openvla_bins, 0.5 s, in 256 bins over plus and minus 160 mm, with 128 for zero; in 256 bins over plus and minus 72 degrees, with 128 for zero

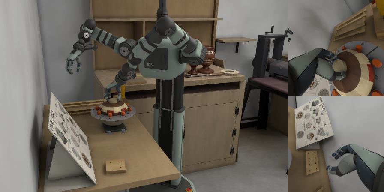R -376 -134 1436, -2 95 32, -60 24 -76, 32, tips 13 17 104, 20 61 106, 5 61 105, -8 34 55. L -169 16 1479, -1 96 29, 93 11 -35, 41, tips 13 -12 104, 18 -64 105, 3 -67 105, -10 -62 102. Base. Camera 654, 1 -95 -32

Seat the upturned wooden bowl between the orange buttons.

128 128 128 128 128 128 103 128 128 128 128 128 128 128 128 128 128 128 128 128 128 128 128 128 128 183 128 157 133 128 109 130 128 114 129 127 114 129 128 128 128
